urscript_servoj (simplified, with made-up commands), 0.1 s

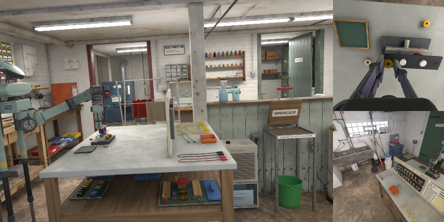R joints -42 107 76 89 73 104 -49, 749 -48 999, 0 0 -100, 3 100 0, 23. Torso joints 617. Base. Camera 1143 -1888 1316, 5 99 -13, 100 -6 -6
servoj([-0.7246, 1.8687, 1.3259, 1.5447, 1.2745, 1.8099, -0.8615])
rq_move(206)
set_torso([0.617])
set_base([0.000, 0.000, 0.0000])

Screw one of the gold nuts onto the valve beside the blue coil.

servoj([-0.7178, 1.8438, 1.3033, 1.5459, 1.2970, 1.8310, -0.4076])
rq_move(214)
set_base([0.000, 0.000, -0.0003])
